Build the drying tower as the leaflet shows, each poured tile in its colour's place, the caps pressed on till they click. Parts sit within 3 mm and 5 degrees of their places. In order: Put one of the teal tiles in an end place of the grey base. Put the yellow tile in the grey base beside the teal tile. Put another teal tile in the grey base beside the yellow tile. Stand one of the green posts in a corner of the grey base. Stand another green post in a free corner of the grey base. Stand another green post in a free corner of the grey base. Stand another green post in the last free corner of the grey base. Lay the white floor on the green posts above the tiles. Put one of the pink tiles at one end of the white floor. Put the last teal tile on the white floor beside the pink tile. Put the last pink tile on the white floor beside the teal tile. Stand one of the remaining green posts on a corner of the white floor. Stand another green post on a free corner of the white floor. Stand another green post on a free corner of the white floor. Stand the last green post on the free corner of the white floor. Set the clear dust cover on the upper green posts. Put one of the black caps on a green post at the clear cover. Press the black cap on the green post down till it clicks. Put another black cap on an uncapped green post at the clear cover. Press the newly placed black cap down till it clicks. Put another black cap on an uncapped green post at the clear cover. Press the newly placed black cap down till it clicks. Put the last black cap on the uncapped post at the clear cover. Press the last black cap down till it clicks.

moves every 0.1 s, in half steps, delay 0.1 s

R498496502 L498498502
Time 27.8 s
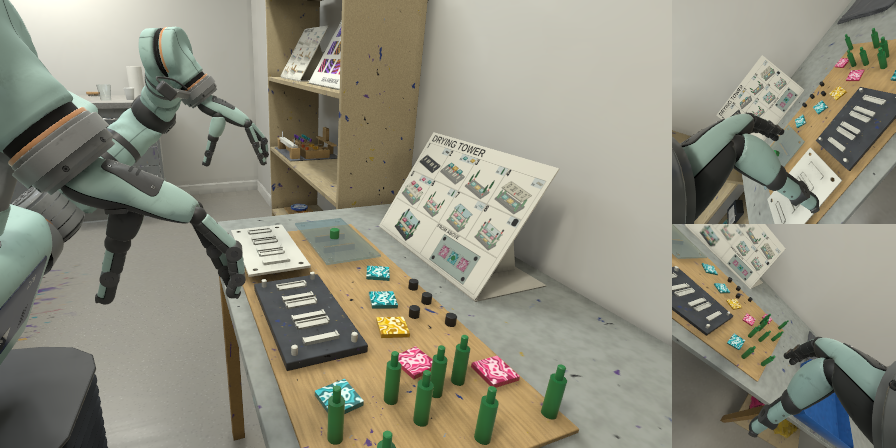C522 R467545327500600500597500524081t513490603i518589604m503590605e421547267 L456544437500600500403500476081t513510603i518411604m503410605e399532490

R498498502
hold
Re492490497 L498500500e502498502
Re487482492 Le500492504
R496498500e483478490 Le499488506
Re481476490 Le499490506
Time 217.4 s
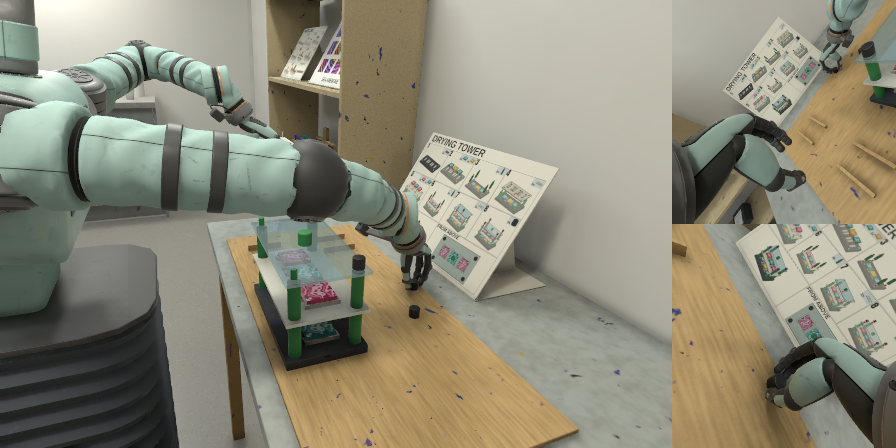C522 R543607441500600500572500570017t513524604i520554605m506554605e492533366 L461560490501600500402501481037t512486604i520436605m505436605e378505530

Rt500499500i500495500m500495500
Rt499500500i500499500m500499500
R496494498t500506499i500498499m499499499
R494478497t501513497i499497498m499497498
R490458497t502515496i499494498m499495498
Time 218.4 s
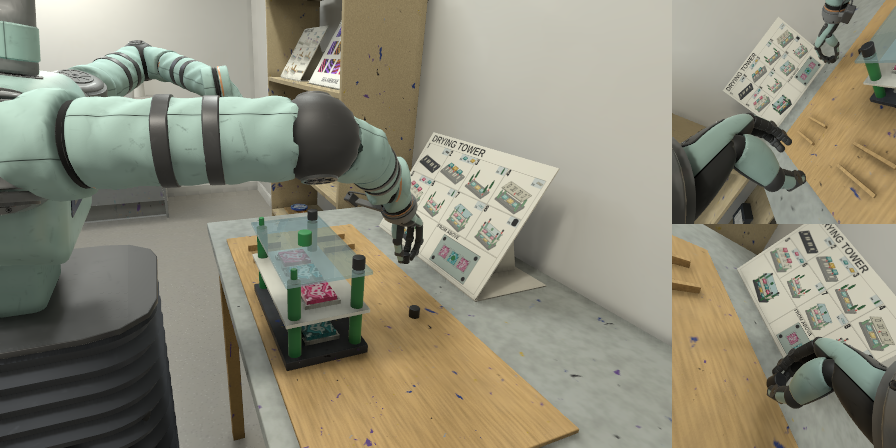C522 R534587440501600501569499573012t513526604i520551605m505551605e494514356 L461560490501600500402501481037t512486604i520436605m505436605e378505530

R415428488500490502500
R411434490500488502500
R407440489498488502500e488448479
R405446487498488502500e488450483
R403450487500486502500e486456484
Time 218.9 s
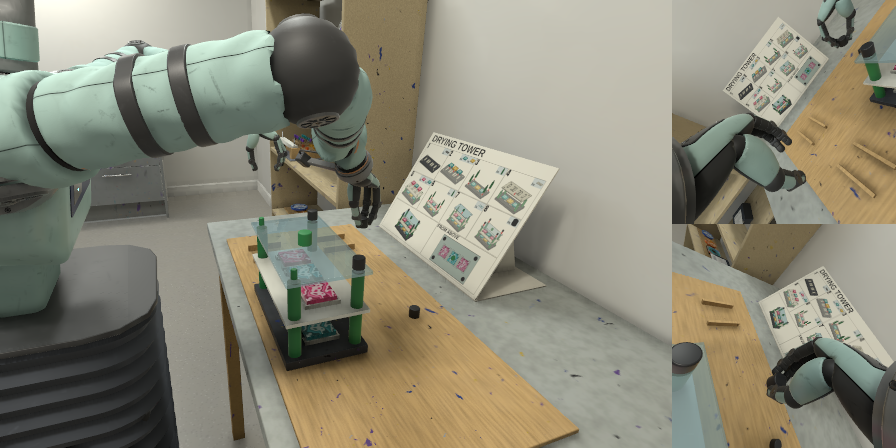C522 R510569437501600500561499579012t513526604i521551605m505550605e492499347 L461560490501600500402501481037t512486604i520436605m505436605e378505530

R399456486500486502500
R397460486498486502500
R395468488498486502500
R395480488500486502500
R403500487500486502500
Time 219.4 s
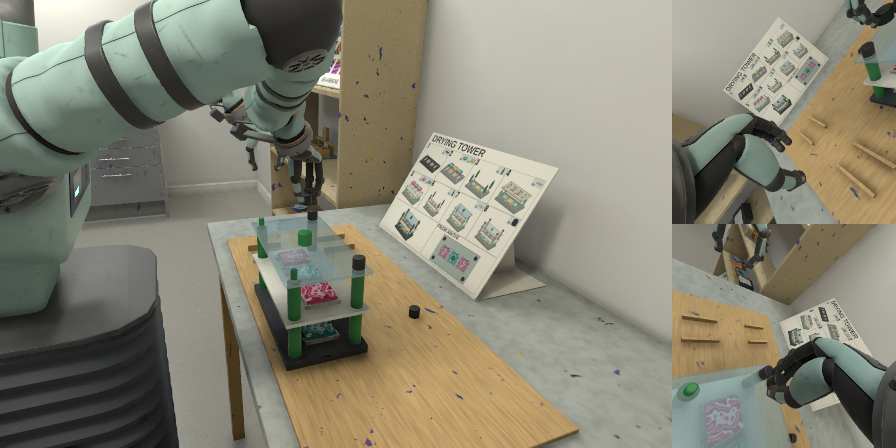C522 R482559434501600501550499587012t513526604i521551605m505550605e488489346 L461560490501600500402501481037t512486604i520436605m505436605e378505530

R417516488500488502500
R446526494
R476530497
R492520497500498500500
hold
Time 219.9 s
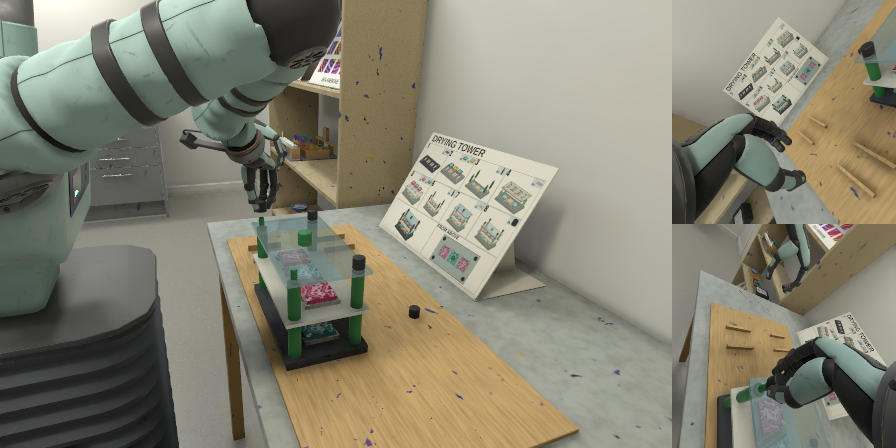C522 R467565433500600500544499590012t513526604i521551605m505550605e489492350 L461560490501600500402501481037t512486604i520436605m505436605e379505530

hold
hold
hold
hold
hold
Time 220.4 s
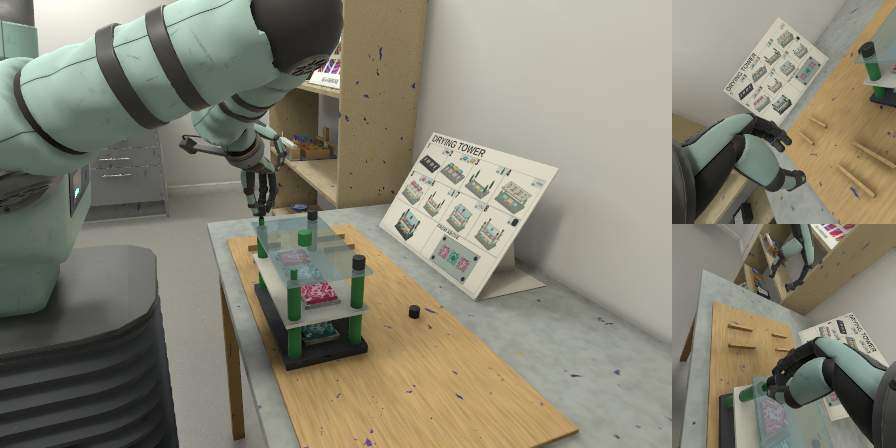C522 R467565432500600501544499590012t513526604i521551605m505550605e489492350 L461560490501600500402501481037t512486604i520436605m505436605e379505530

R500498498500500502500
R500502496501500506500
R500506496
R500508496502500502500
R500508498
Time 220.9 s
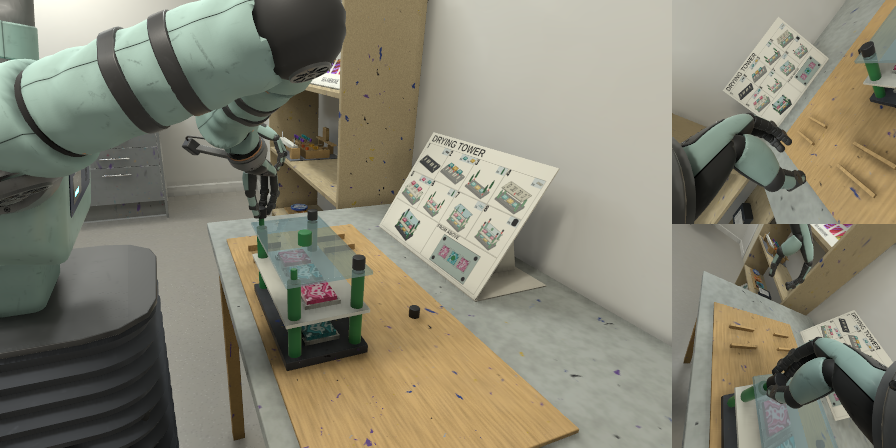C522 R468567432497600501544500590012t513526604i521551605m505550605e490494349 L461560490501600500402501481037t512486604i520436605m505436605e379505530

R498508498
R498508498
R498508498
R498506498
hold
